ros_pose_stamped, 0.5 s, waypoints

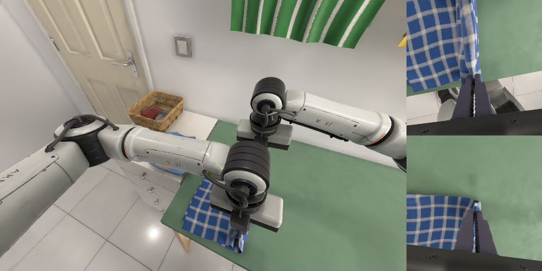R 444 -186 930, 7 -20 -98, -41 -90 16, 5. L 256 -100 902, -6 -14 -99, -39 -91 16, 4. Base. Head 0 45. Camera 151 0 1343, 71 0 -71, 0 -100 0
right_pose: {position: {x: 0.4436, y: -0.1861, z: 0.9303}, orientation: {x: 0.972, y: -0.206, z: 0.054, w: 0.093}}
right_gripper: {position: 0.0052}
left_pose: {position: {x: 0.2558, y: -0.1004, z: 0.9019}, orientation: {x: 0.976, y: -0.202, z: -0.017, w: 0.076}}
left_gripper: {position: 0.0041}
base: {forward: 0.0000, left: 0.0000, turn_left: 0.000}
head: {pan: 0.002, tilt: 0.784}

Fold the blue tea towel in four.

right_pose: {position: {x: 0.4413, y: -0.1905, z: 0.9304}, orientation: {x: 0.971, y: -0.214, z: 0.053, w: 0.093}}
right_gripper: {position: 0.0025}
left_pose: {position: {x: 0.2547, y: -0.1026, z: 0.9020}, orientation: {x: 0.975, y: -0.207, z: -0.019, w: 0.077}}
left_gripper: {position: 0.0012}
